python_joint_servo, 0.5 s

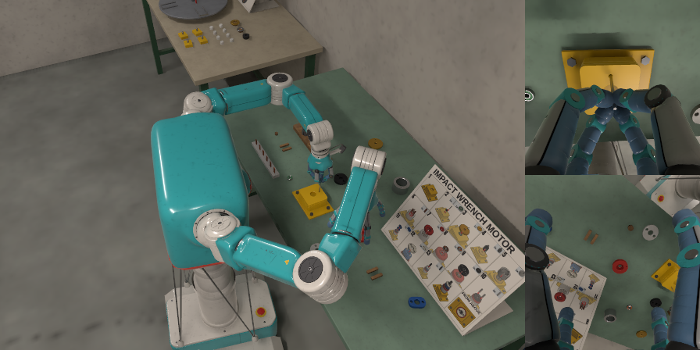R joints 103 78 -65 104 118 -108 -35, 398 -303 335, 0 0 -100, 0 100 0, 126, tips 0 -73 123, 72 0 123, 0 72 123, -72 0 123. L joints 83 34 -67 102 -96 91 50, 426 48 109, 6 -6 -100, 82 -56 8, 0, tips 0 9 120, 6 0 119, 0 -5 119, -6 0 119. Torso joints 405. Base. Camera -4 -992 1329, 14 67 -73, 97 -23 -2
right.servo_j([1.804, 1.365, -1.132, 1.822, 2.052, -1.887, -0.610])
right.gripper.move(0.126)
right.move_thumb(0.000, -0.073, 0.123)
right.move_index(0.072, 0.000, 0.123)
right.move_middle(0.000, 0.072, 0.123)
right.move_ring(-0.072, 0.000, 0.123)
left.servo_j([1.452, 0.585, -1.171, 1.777, -1.667, 1.580, 0.864])
left.gripper.move(0.000)
left.move_thumb(0.000, 0.009, 0.120)
left.move_index(0.006, 0.000, 0.119)
left.move_middle(0.000, -0.005, 0.119)
left.move_ring(-0.006, 0.000, 0.119)
torso.move(0.405)
base.move(0.000, 0.000, 0.000)

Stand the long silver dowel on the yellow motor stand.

left.servo_j([1.427, 0.579, -1.191, 1.778, -1.695, 1.558, 0.864])
left.move_thumb(0.000, 0.004, 0.117)
left.move_index(-0.003, 0.002, 0.113)
left.move_middle(0.000, 0.001, 0.115)
left.move_ring(0.002, 0.002, 0.114)
base.move(0.000, 0.000, 0.001)
